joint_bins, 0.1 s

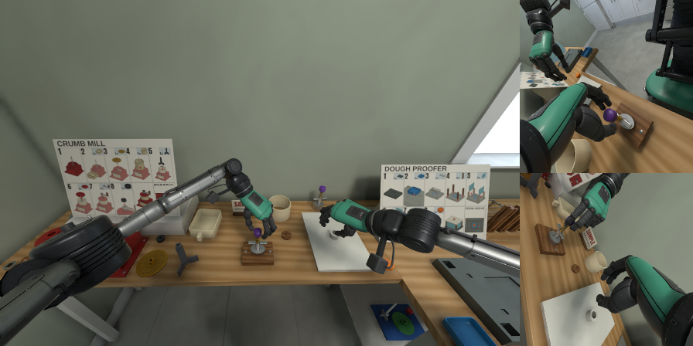R joints 27 81 -42 127 48 -29 11, 464 -226 172, 38 0 -93, 69 67 28, 29, tips 15 25 124, 24 69 125, 7 69 126, -9 40 66, -21 39 59. L joints 68 17 -67 65 98 -85 -78, 486 -1 134, 0 1 -100, 50 87 1, 34, tips 15 -22 124, 24 -72 125, 6 -72 125, -10 -41 63, -21 -39 56. Torso joints 318. Base. Camera 116 -1 595, 84 -1 -54, -1 -100 0

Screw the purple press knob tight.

128 128 128 128 128 128 128 77 128 128 128 128 128 128 128 128 128 128 128 128 128 128 128 123 142 127 153 113 152 174 93 128 128 128 128 128 128 128 128 128 128 128 128 128 128 128 128 128 128 128
